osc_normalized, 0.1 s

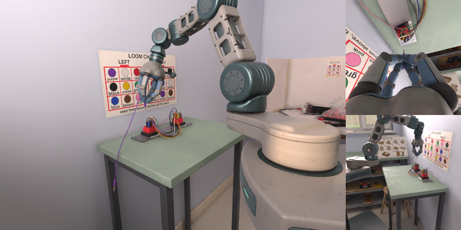R 529 -314 1021, 26 22 -94, 8 97 24, 3, tips 0 -11 158, 11 0 158, 0 11 158, -11 0 158. Base. Camera 239 434 1120, 22 -95 -22, -98 -22 -4

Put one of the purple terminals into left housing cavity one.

[0.005, -0.003, -0.008, 0.000, 0.000, 0.000, 1.00, 0.000, 0.000, 0.000, 0.000, 0.000, 0.000, 0.000, 0.000, 0.000, 0.000, 0.000, 0.000, 0.000, 0.000, 0.000]
